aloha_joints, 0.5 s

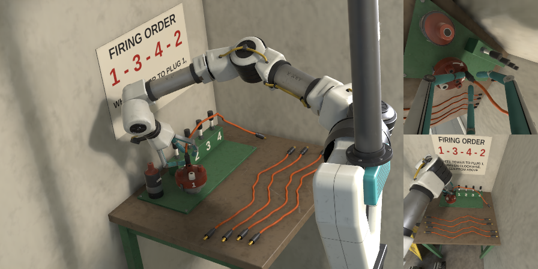R joints 107 29 -127 60 -95 94 -50, 646 -395 121, -10 -62 -78, -20 -75 63, 34, tips 0 -23 200, 20 12 200, -20 12 200. Torso joints 357. Base. Camera -255 1058 1125, 44 -76 -48, -89 -43 -13
[1.870, 0.498, -2.222, 1.042, -1.659, 1.645, -0.872, 0.19, 0.000, -0.023, 0.200, 0.020, 0.012, 0.200, -0.020, 0.012, 0.200, 0.357, 0.000, 0.000, 0.000]

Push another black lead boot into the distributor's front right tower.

[1.929, 0.527, -2.163, 1.102, -1.595, 1.678, -0.867, 0.19, 0.000, -0.024, 0.200, 0.020, 0.012, 0.200, -0.020, 0.012, 0.199, 0.357, 0.000, 0.000, 0.000]
